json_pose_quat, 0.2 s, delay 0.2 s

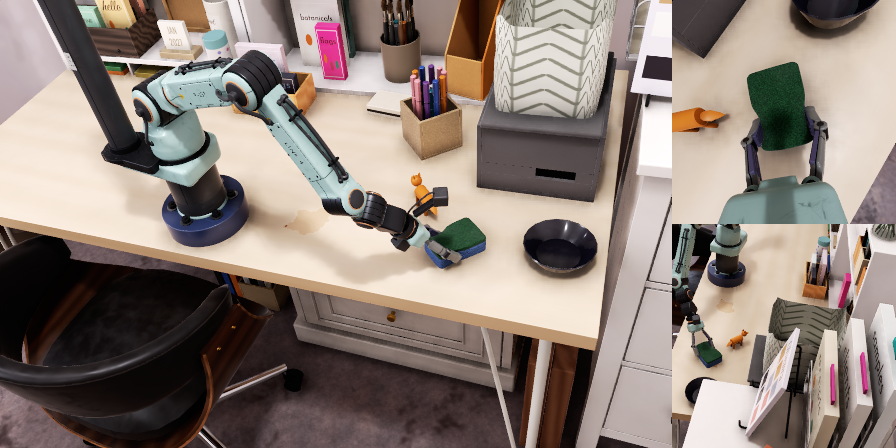R 81 -484 768, 52 -39 -76, -60 -80 0, 50. Camera -617 -797 1584, 57 44 -69, 49 -86 -15
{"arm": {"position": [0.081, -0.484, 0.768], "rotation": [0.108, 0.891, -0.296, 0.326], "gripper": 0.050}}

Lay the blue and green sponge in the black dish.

{"arm": {"position": [0.050, -0.464, 0.767], "rotation": [0.108, 0.892, -0.295, 0.325], "gripper": 0.048}}
